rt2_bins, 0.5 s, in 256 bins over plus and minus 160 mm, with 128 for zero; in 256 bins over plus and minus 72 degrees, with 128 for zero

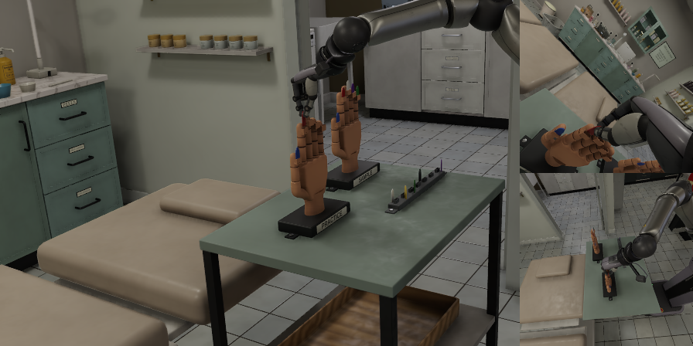R 592 13 1127, 13 0 -99, 98 -13 13, 0, tips 13 35 104, 14 44 105, 5 38 53, -8 36 47. Base. Camera -180 1204 1468, 57 -76 -31, -81 -58 -8

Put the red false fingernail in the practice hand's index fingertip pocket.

0 127 128 118 128 128 128 254 128 128 128 128 128 128 128 128 128 128 128 128 128 128 128
